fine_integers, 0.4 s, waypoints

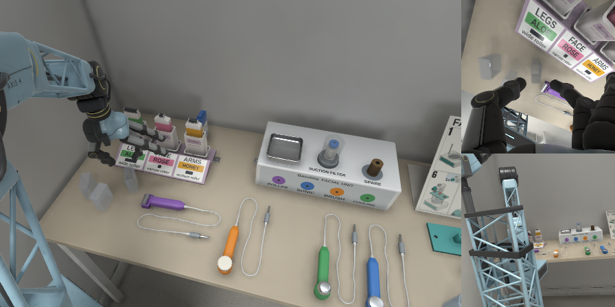R 496 319 140, 4 -3 -100, 72 -69 5, 47, tips 0 -36 176, 30 124 157, 0 34 178, -30 125 157. Camera 163 -264 831, 56 34 -75, 52 -86 -1
49631,31938,13984,28445,12198,304,4685,0,-3600,17553,3034,12449,15682,0,3415,17791,-3034,12453,15699

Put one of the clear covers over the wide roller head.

49442,31794,9657,28445,12269,307,4714,0,-3500,17553,3034,12407,15725,0,3315,17791,-3034,12479,15656
